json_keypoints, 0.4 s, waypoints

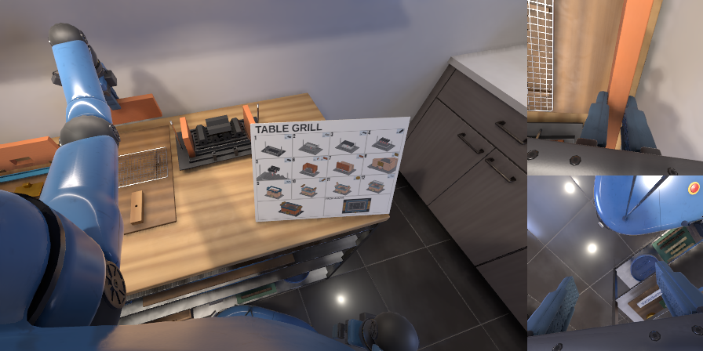R 174 -212 781, 0 0 -100, 0 100 0, 94. L 629 665 1034, 17 9 -98, 85 49 20, 20. Base. Camera 101 20 1529, 57 14 -81, 24 -97 0
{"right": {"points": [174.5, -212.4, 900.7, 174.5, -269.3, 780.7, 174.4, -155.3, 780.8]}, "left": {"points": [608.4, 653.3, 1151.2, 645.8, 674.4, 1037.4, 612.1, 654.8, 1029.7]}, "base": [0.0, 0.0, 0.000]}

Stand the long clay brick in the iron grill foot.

{"right": {"points": [174.5, -213.9, 900.3, 174.5, -270.6, 780.2, 174.4, -156.6, 780.5]}, "left": {"points": [608.6, 651.1, 1153.8, 642.2, 670.2, 1039.1, 616.3, 655.2, 1033.1]}, "base": [29.2, -47.3, -0.002]}
